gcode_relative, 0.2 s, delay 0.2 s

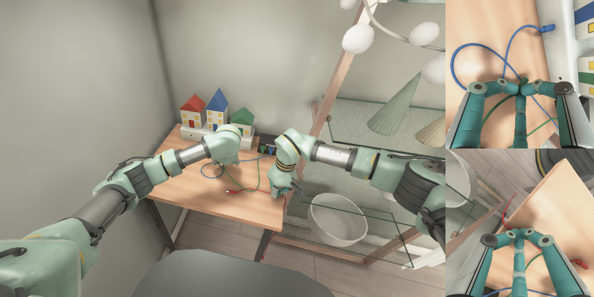R 533 -92 16, 0 -1 -100, -14 99 -1, 0, tips 0 -8 146, 5 2 147, -6 2 147. L 640 119 44, 50 11 -86, 84 18 52, 6, tips 0 11 130, 10 -5 133, -10 -4 132. Base. Head 12 43. Camera 107 17 611, 71 15 -69, 21 -98 0

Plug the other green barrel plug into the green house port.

T1 G91 G1 X-0.1 Y0.1 Z-2.1 A0.0 B0.0 C0.0 S10.7
T1 M100 (thumb) 0.0 1.0 0.0
T1 M100 (middle) 0.5 -0.3 -0.9
T2 G91 G1 X28.9 Y-15.5 Z-3.7 A0.7 B-4.5 C-7.9 S0.0
T2 M100 (index) -1.1 1.1 0.0
T2 M100 (middle) 1.0 1.1 -0.9
